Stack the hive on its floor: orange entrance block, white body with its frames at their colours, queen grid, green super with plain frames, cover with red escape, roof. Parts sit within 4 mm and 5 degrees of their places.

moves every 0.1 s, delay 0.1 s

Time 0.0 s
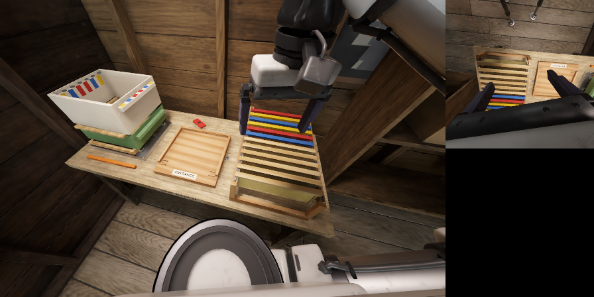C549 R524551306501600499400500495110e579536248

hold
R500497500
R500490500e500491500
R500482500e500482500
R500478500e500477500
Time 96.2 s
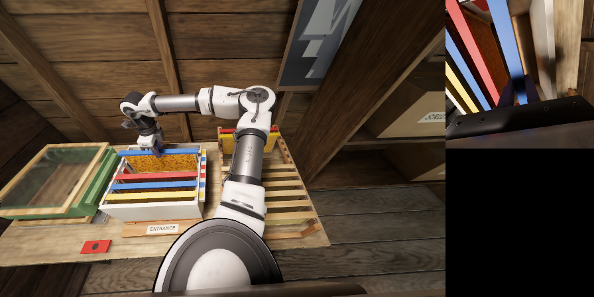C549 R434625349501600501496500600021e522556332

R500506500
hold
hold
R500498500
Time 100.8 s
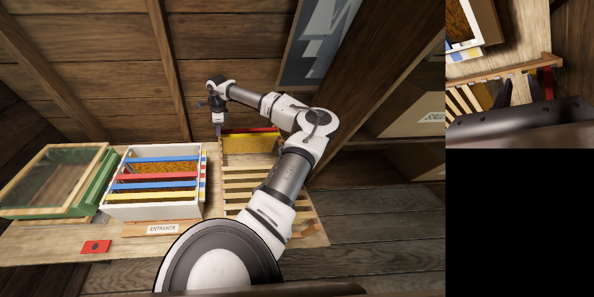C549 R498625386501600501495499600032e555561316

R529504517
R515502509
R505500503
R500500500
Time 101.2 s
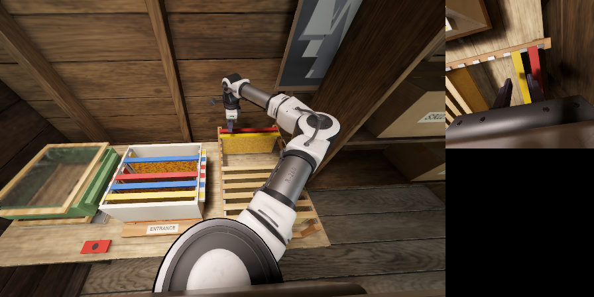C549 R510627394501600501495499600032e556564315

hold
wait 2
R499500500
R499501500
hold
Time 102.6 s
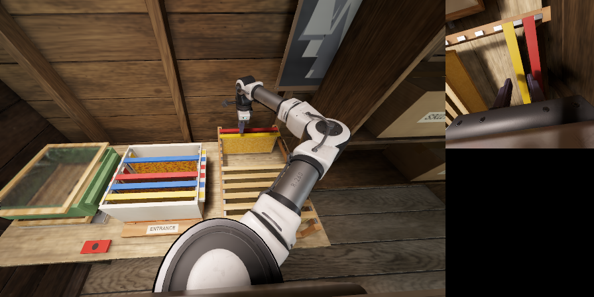C549 R527630394502600500495500600032e560565312

R529521501
R518527501
R508527501
R503522500
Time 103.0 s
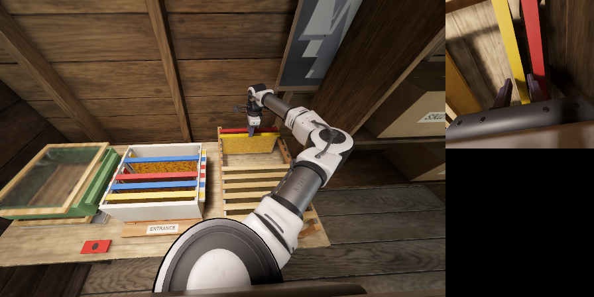C549 R538639395502600500495500600032e564570309

R500512500
R500505500
hold
R500500500500500500468
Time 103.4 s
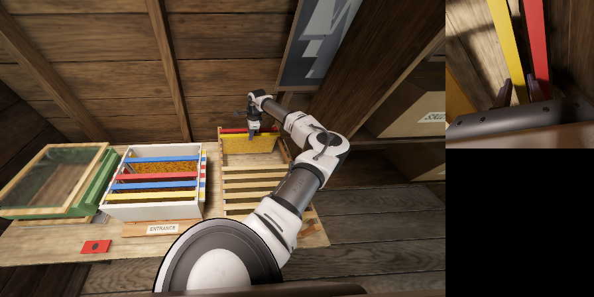C549 R538643395502600500495500600032e564573309

hold
hold
hold
hold
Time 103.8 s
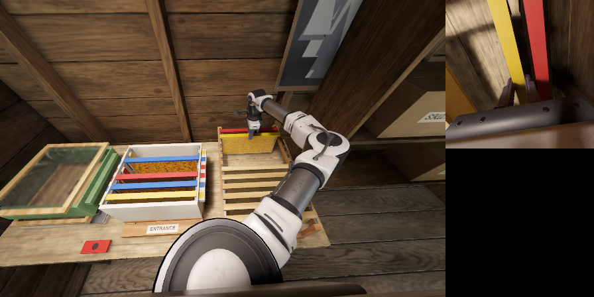C549 R538643395502600500495500600022e564573309

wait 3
R500487500
R500472500
R500455500
R499446500
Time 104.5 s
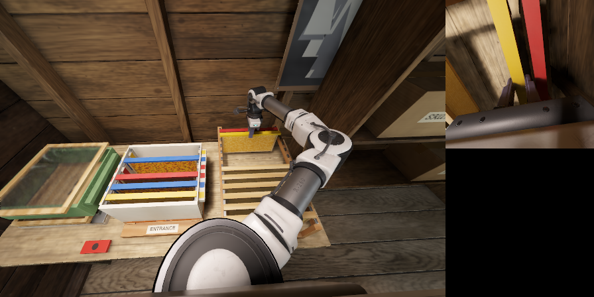C549 R538638395502600500495500600021e564570309

R500442500
R500442500
R500443500
R498443500
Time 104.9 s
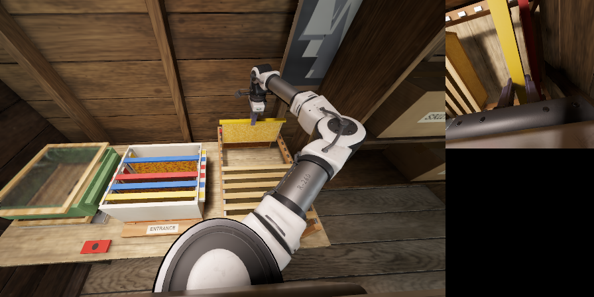C549 R538616395502600500495500600021e563559308

R493445498
R487447496
R477455492
R467464488
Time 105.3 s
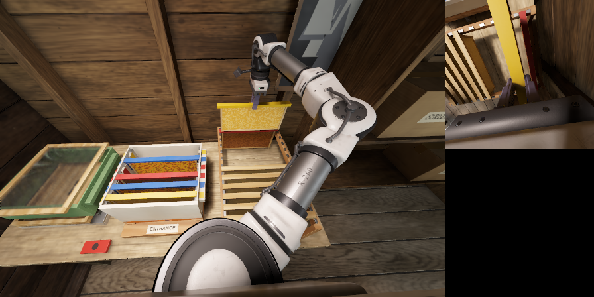C549 R535593394502600500495500600021e559548308

R457478485
R451489483
R447498482
R447503482
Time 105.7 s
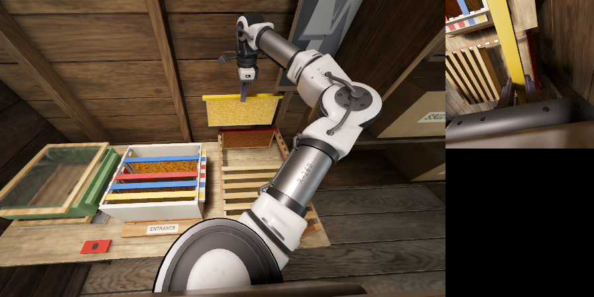C549 R518583388502600500496500600021e555542308

R447505482
R447505481
R447505481
R447505481
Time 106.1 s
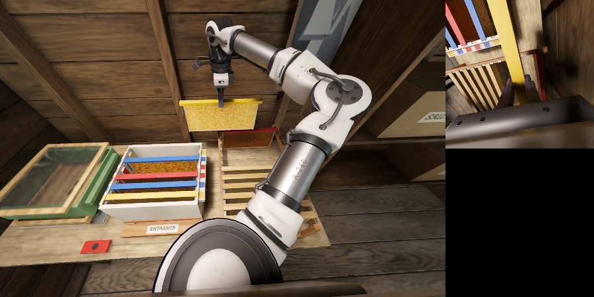C549 R496585381502600500496500600021e551540311

R447505482e481504516
R447505482500501500500e479511520
R447506482
R448506482
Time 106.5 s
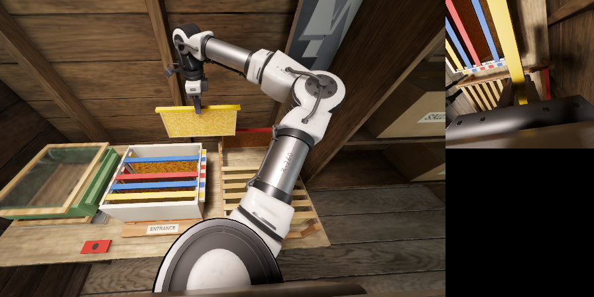C549 R474587374502600501496500600021e543542317

R448505481
R447505481
R447505482
R449505483
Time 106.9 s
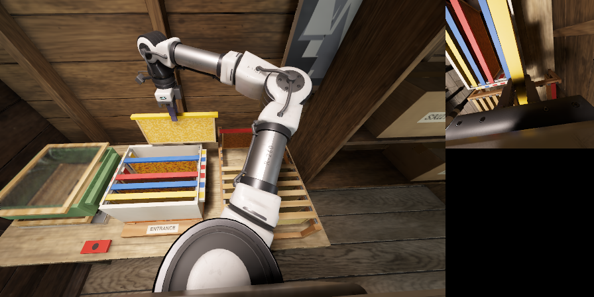C549 R452590366501600501497499600021e531542324

R458504485
R470502489
R484501495
hold
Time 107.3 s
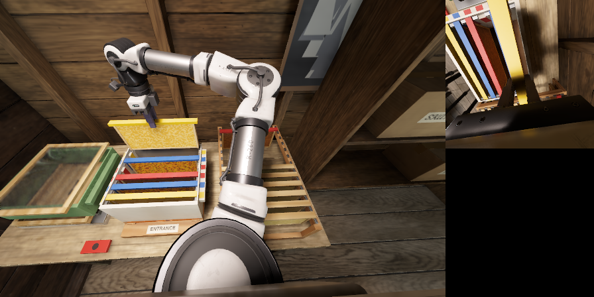C549 R434592360501600501497499600021e518541328

R500499500
hold
hold
hold
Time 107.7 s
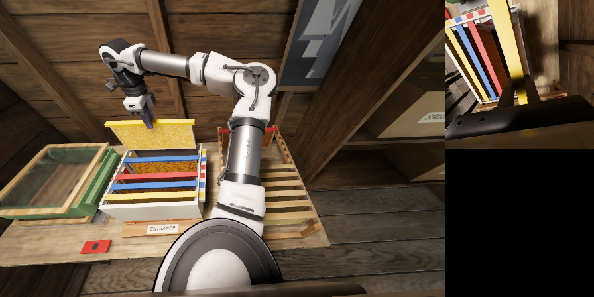C549 R433592360501600501497499600021e517541328

hold
R501499499
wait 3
R500513500
R500529500
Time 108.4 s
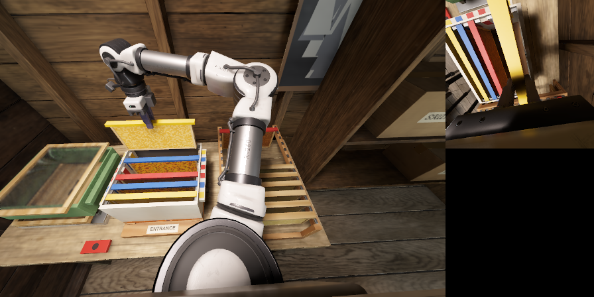C549 R433592360501600501497499600021e517541328

R500544500
R500552500
R500556500
R500554500
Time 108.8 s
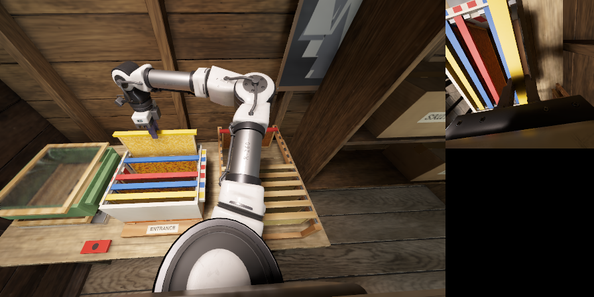C549 R433609360501600501496499600021e518549331

R500544499
R500532499
R500517500
R500505500
